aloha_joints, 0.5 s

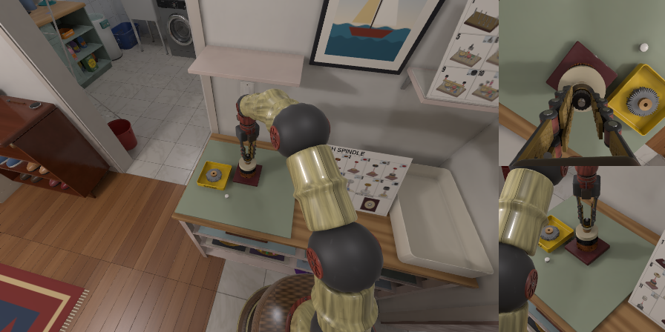R joints -19 33 24 67 0 56 168, 696 229 1013, 0 0 -100, -51 86 0, 26. Torso joints 286. Camera 53 198 1769, 60 2 -80, 4 -100 0
[-0.329, 0.576, 0.419, 1.167, 0.004, 0.978, 2.935, 0.19, 0.286]

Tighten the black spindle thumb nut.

[-0.331, 0.570, 0.424, 1.175, -0.003, 0.966, 2.748, 0.28, 0.286]
